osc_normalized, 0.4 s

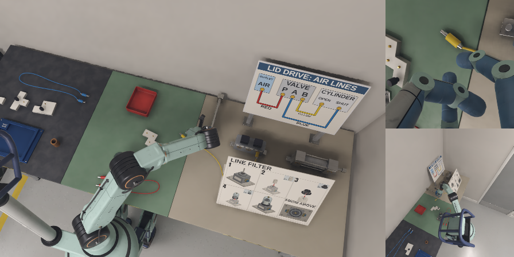R 471 -260 89, 25 43 -87, -35 -79 -50, 26, tips 0 28 103, 15 9 147, -15 8 147. Base. Camera -8 -423 1408, 37 11 -92, 27 -96 0

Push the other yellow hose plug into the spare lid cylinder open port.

[0.027, 0.039, -0.071, -0.001, 0.005, 0.004, 0.64, 0.000, 0.000, 0.000, 0.000, 0.000, 0.000, 0.000, 0.000, 0.000, 0.000, 0.000, 0.000]
